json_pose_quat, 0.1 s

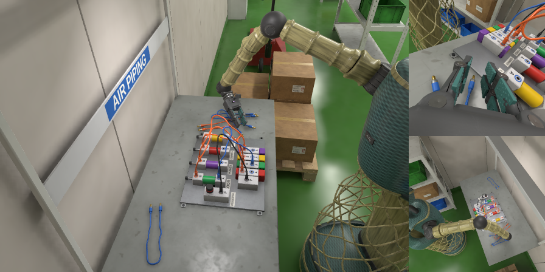R 629 -442 67, -32 81 -49, 93 37 1, 30. Base. Camera 865 861 1078, -2 -77 -64, -100 6 -4
{"arm": {"position": [0.629, -0.442, 0.067], "rotation": [0.415, -0.484, -0.715, -0.287], "gripper": 0.030}, "base": [0.000, 0.000, 0.000]}

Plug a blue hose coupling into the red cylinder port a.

{"arm": {"position": [0.629, -0.442, 0.050], "rotation": [0.424, -0.502, -0.689, -0.306]}}
